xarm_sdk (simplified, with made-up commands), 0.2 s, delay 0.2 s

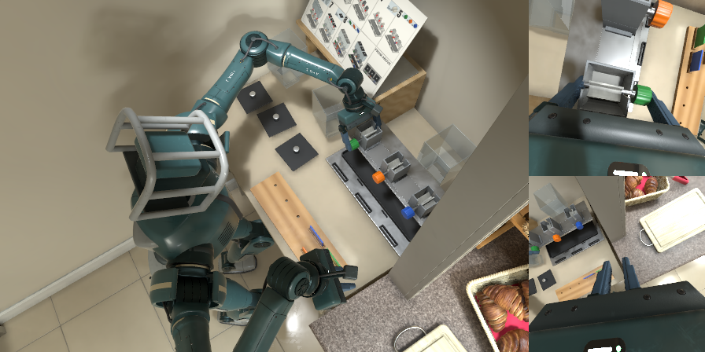R 420 -216 443, 56 14 -82, 25 -97 1, 20. L 533 278 179, 22 -40 -89, -87 -50 1, 103. Base. Camera 342 -406 1392, -9 42 -90, 99 -1 -11
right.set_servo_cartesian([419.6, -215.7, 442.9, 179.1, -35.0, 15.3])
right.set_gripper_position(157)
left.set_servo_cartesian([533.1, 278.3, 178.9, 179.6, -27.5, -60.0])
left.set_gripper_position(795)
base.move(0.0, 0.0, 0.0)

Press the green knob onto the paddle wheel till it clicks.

right.set_servo_cartesian([420.0, -215.6, 442.6, 179.1, -35.0, 15.3])
left.set_servo_cartesian([529.6, 276.0, 178.9, 180.0, -27.5, -60.1])
left.set_gripper_position(486)
base.move(0.2, 0.1, 0.0)
